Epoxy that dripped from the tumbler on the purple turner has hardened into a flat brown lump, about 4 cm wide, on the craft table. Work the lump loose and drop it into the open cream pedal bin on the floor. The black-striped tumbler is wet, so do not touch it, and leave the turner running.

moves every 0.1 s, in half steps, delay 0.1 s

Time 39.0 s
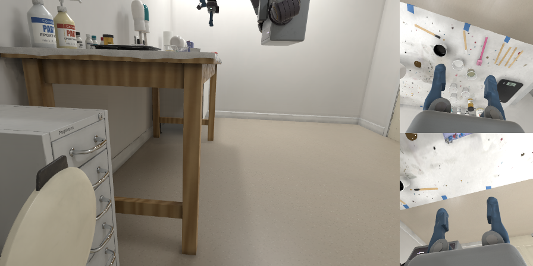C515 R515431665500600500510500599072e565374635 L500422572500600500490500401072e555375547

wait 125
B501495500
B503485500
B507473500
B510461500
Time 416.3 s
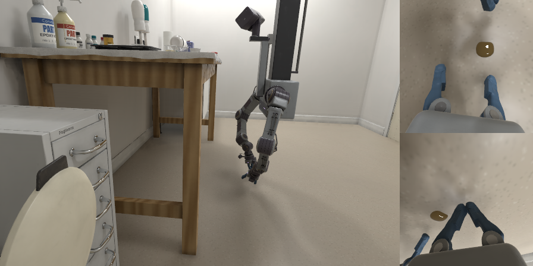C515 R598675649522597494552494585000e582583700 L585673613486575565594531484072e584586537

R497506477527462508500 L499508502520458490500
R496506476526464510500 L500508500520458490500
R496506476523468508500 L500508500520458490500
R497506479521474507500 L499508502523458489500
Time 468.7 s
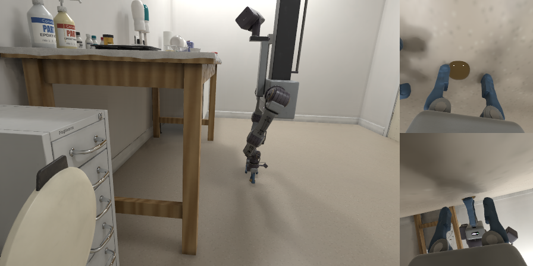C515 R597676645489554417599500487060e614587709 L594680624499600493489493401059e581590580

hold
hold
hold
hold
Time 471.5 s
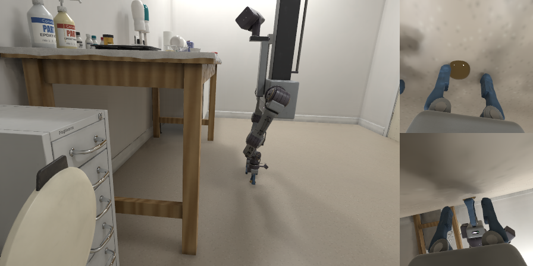C515 R597676643490554417599500487054e614587708 L594680620500600494490494401056e579590575

R495508469500496500500 L503496521509496500500
R496506472500496500500 L503498512507498499500
R497506474500496500500
hold
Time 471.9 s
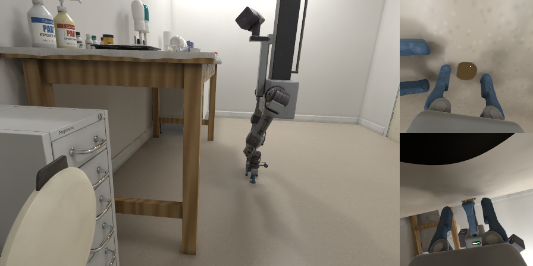C515 R596677638491554417599500490054e612589704 L594679623500600499492499400056e579590575

hold
hold
hold
hold
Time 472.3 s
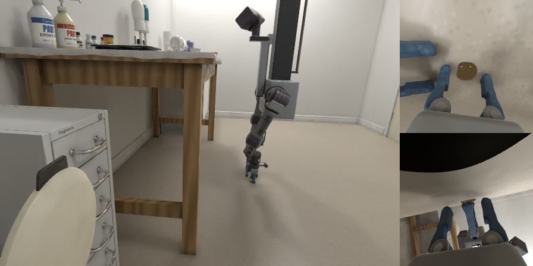C515 R596677637492555417600500491054e611590703 L595679624501600500492500400056e578590575

hold
hold
hold
hold
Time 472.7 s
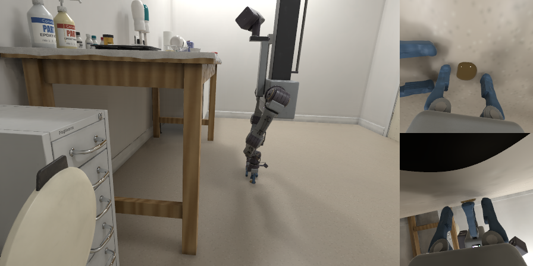C515 R596677637492555417600500491054e611590703 L594679623501600500492500400056e578590575

hold
hold
L500502504500492500500
L500506509500486500500
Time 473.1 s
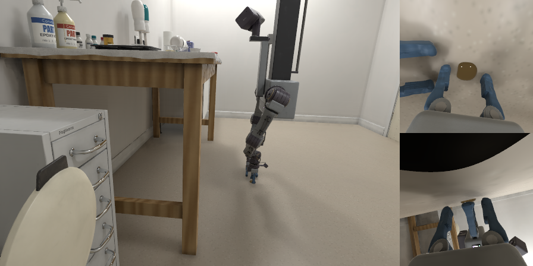C515 R596677637492555417600500491054e611590703 L594679623501600500492500400056e578590575

L501514512
L501518507
L501514503
L499514502
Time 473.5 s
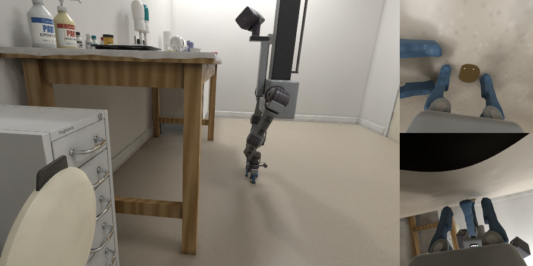C515 R595677636492555417600500491054e611590703 L595681625501600500498500400055e580591577

hold
hold
hold
hold
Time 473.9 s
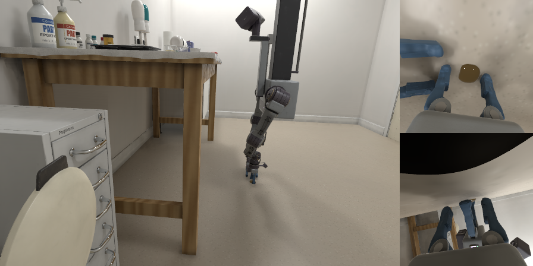C515 R596678636492555417600500491054e611590703 L595681625501600500498500400055e580590577

hold
L499514502499500502490
L499514502499500502490
L499514502500500500490
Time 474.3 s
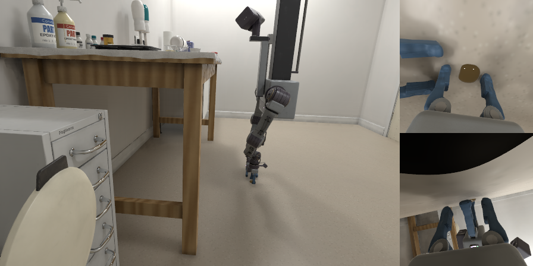C515 R596678636492555417600500491054e611590703 L595681625500600500498500400055e580591577

hold
hold
L500500504500500500476
hold
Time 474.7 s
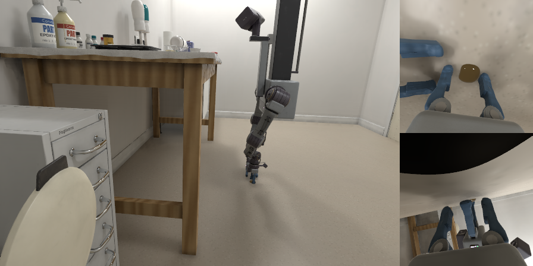C515 R596678636492555417600500491054e611590703 L595681625500600500498500400048e580591577

hold
hold
hold
hold
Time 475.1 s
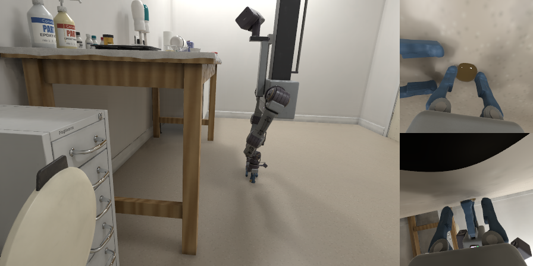C515 R596677637492555417600500491054e611590703 L595680625500600500498500400033e580591577

L500500500500500500492
R501500498 L500500500502500501500
R497502477500496500500 L498500499522500499500
R496506447500492500500 L499500497549500498497
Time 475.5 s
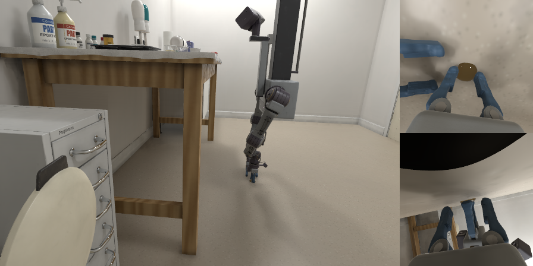C515 R596677637492555417600500491054e611590703 L595680626500600501498501400029e580591577

R492506426500490500500 L499494493576502498500
R491506423500490500460 L500488491589500497500e472486388
R498500504500500500460 L498500504500500500503
R504498530500504500460
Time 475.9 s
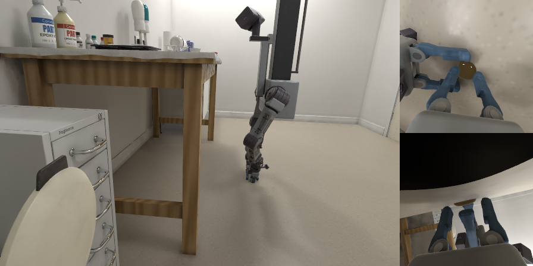C515 R594678625496554416600500496051e608592696 L595678625501591541498541409026e573589562

R507498543500504500460
R503500517500500500460
R500500491500500500500
hold
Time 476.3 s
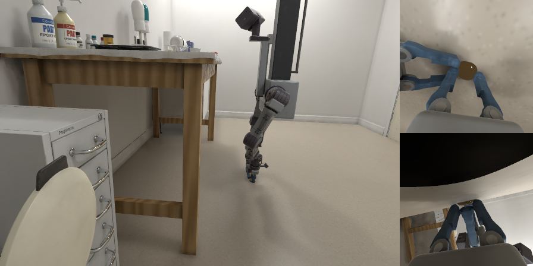C515 R595678631495555416600501494023e609591698 L595679626501598522498522402028e574589567

hold
R505498504500500500537
R502498501
hold
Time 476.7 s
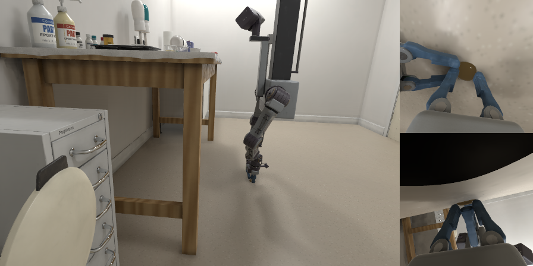C515 R595678631495555417600500494023e609591699 L595679626501597522498522403028e574589567

hold
hold
hold
hold
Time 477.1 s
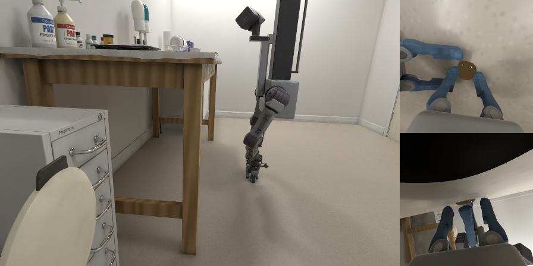C515 R595678630495555417600500494054e609591699 L594679626501598522498522402028e574589567

hold
hold
hold
hold
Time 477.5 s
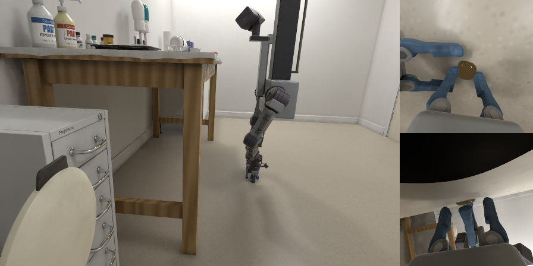C515 R595678630495555416600501494060e609591699 L594679626501598522498522402028e574589567

hold
hold
hold
hold
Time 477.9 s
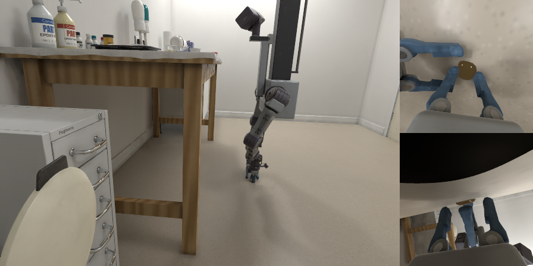C515 R595678630495555416600501494060e609591699 L594679626501598522498522402028e574589567

hold
hold
hold
hold
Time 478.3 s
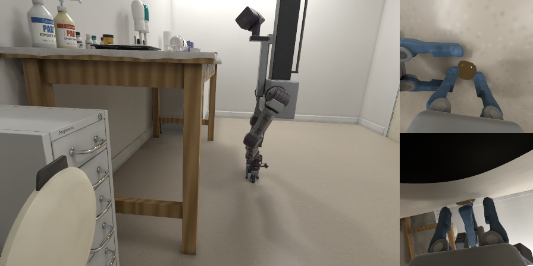C515 R595678630495555416600501494060e609591699 L594679626501598522498522402028e574589567

hold
hold
hold
hold
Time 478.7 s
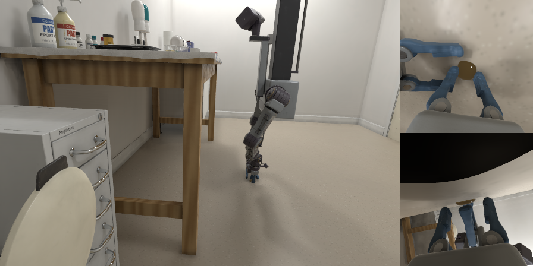C515 R595678630495555416600501494060e609591699 L594679626501598522498522402028e574589567

hold
hold
hold
hold
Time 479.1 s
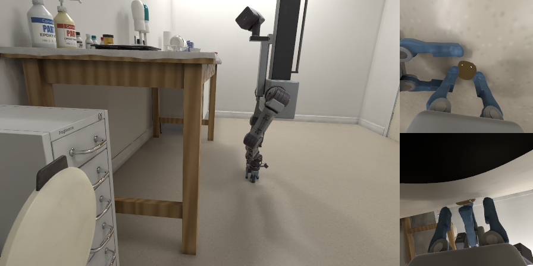C515 R595678630495555416600501494060e609591699 L594679626501598522498522402028e574589567

hold
hold
hold
hold
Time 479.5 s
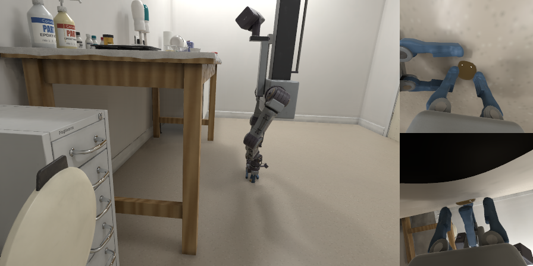C515 R595678630495555416600501494060e609591699 L594679626501598522498522402028e574589567

hold
hold
hold
hold
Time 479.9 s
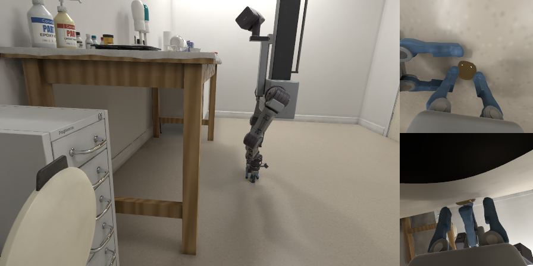C515 R595678630495555416600501494060e609591699 L594679626501598522498522402028e574589567

hold
hold
hold
hold
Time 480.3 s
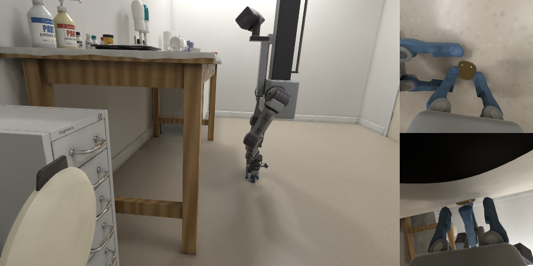C515 R595678630495555416600501494060e609591699 L594679626501598522498522402028e574589567

hold
hold
hold
hold
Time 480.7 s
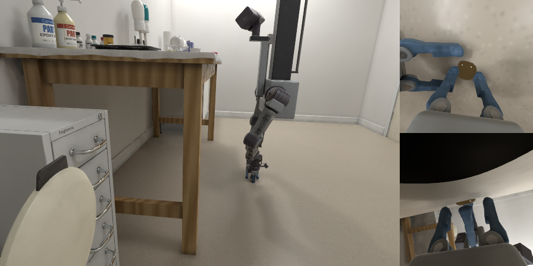C515 R595678630495555416600501494060e609591699 L594679626501598522498522402028e574589567

hold
hold
hold
hold
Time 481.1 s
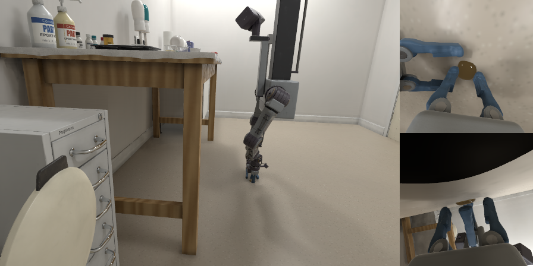C515 R595678630495555416600501494060e609591699 L594679626501598522498522402028e574589567

hold
hold
hold
hold
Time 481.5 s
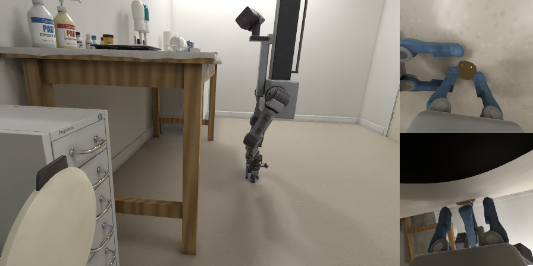C515 R595678630495555416600501494060e609591699 L594679626501598522498522402028e574589567

hold
hold
hold
hold
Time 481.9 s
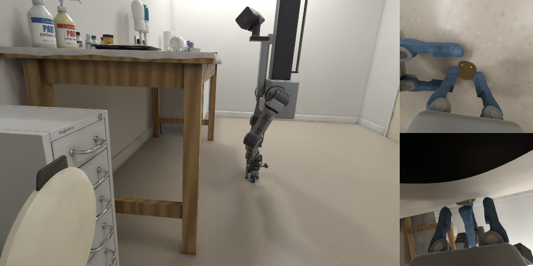C515 R595678630495555416600501494060e609591699 L594679626501598522498522402028e574589567

hold
hold
hold
hold
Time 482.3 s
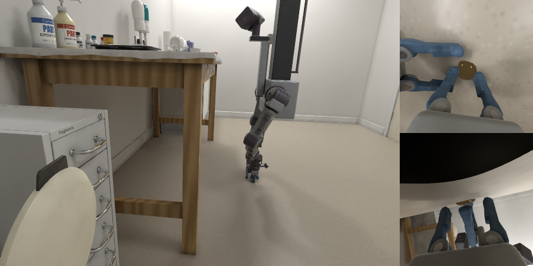C515 R595678630495555416600501494060e609591699 L594679626501598522498522402028e574589567

hold
hold
hold
R500500504 L500498500500500500517
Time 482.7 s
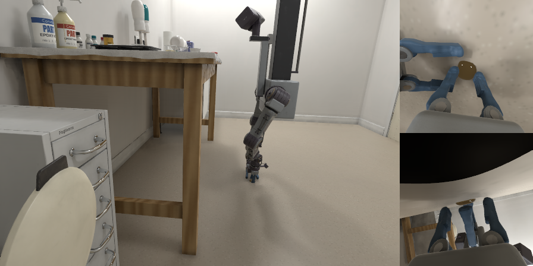C515 R595678630495555416600501494060e609591699 L594679626501598522498522402028e574589567

R499498511 L500496500
R500494524 L501492498
R500490538 L499486497
R502488549500498500500 L499478493
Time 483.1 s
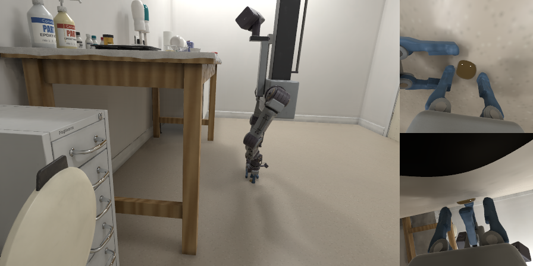C515 R595677632495555417600501494060e609591700 L594678625501598522498522402045e574589567

R501486555502496501512 L499472488
R497484554505490504500 L500466480500498500500e488494464
R495482548509484509500 L500462471499496497485e490492456
R494478541514474513500 L498462462497488492500e493492448
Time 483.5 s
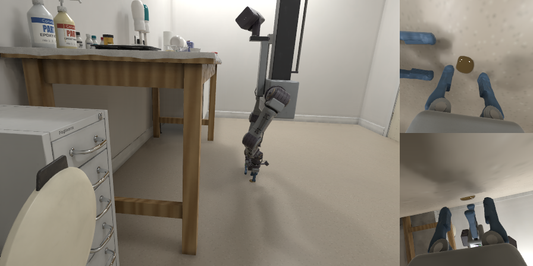C515 R595675642497556417600502497063e609587707 L594673623501598522498522402045e571588563

R493478534517468515500 L495462454496480489500e495490445
R492476532521464516500 L492466446493472486500e502490439
R488476532520464518500 L492470441491466481500
R488476532520464518500 L494472438490462478500
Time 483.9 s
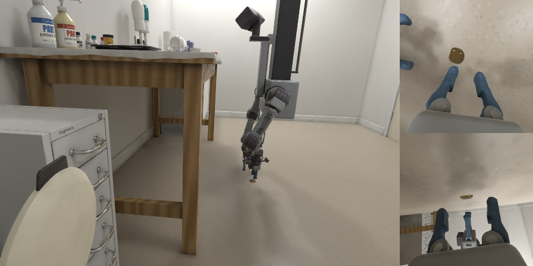C515 R594671648506565424598510516072e606582715 L594667615504598520512519403030e570586553

R489476533520464518500 L494474438489460477500
R489476533523464517500e480474524 L494472438489458477500
R490476531523462517500 L494472438489458477500
R489476533522462519500 L494474442490462480500
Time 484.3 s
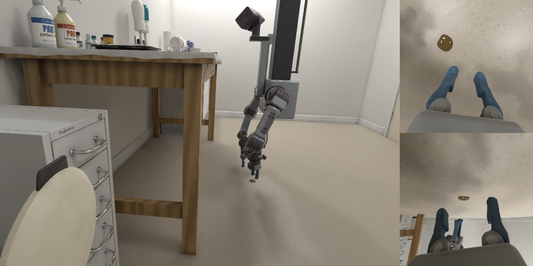C515 R592667654513575436591517539072e602577720 L592662605513598516537510408030e572584543

R489478533520462518500 L495478449491468482500
R488476532520464518500 L495484463493476486500
R489476534521464516500 L496490476496484489500
R487476534523464517500 L500496487498490495500
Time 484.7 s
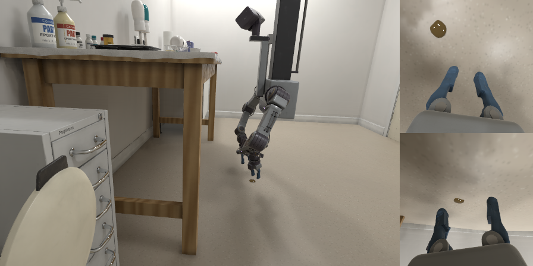C515 R590663659517585449577521560072e598572723 L591658596520597515554502416030e572580535

R489476534523464517500 L500498496499496497500
R488476532523464517500 L501500498
R488476530521464516500
R489478528523464517500e489488506
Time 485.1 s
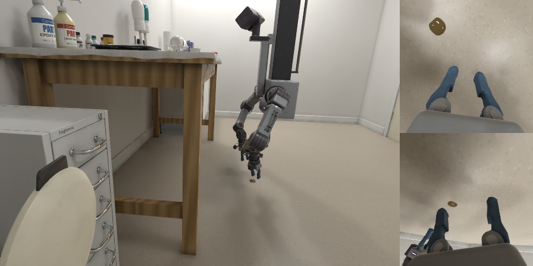C515 R588658665517592465560519578072e595568726 L591658595521597515556500417030e572579534

R491478524522462519500e490492502
R492480518522462519500e489498499
R494480513521464516500
R497482507521464516500
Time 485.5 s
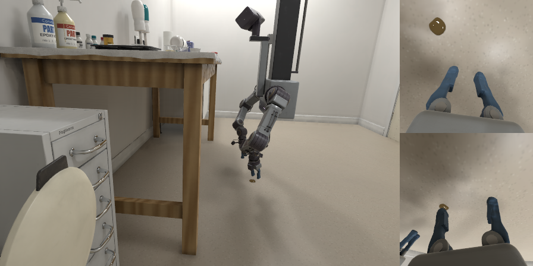C515 R586654669512597481539513591072e593566727 L591658595521597515556500417030e572579534

R498482504523464517500
R499484502521466516500
R497486501517472515500
R497490501513480510500
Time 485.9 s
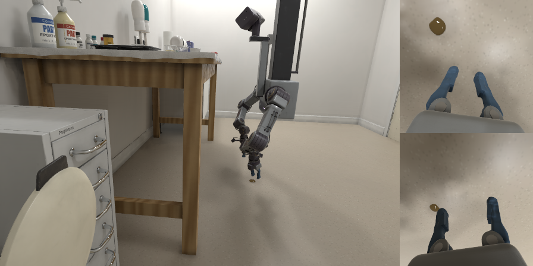C515 R586651670504600496517503599072e589568724 L591658595521597515556500417030e572580534

R499494502509486509500
R499498502
hold
hold
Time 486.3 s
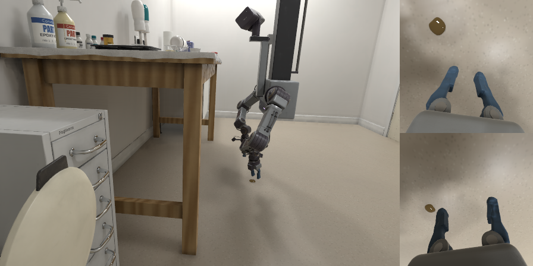C515 R586650670500600500511500599072e588568723 L591658595521597515556500417030e572580534

hold
hold
hold
hold
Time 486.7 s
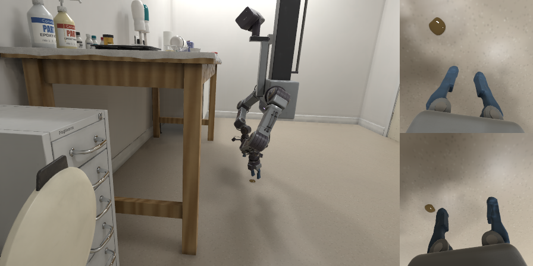C515 R586650670500600500511500599072e588568723 L591658595521597515556500417030e572580534

hold
hold
hold
hold
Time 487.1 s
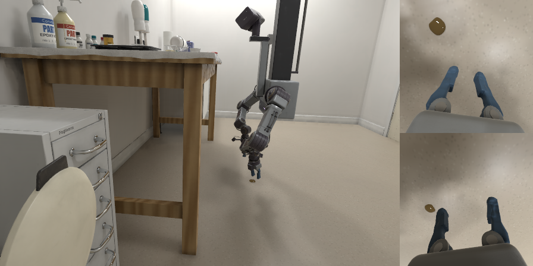C515 R586650670500600500511500599072e588568723 L591658595521597515556500417030e572580534

hold
hold
hold
hold
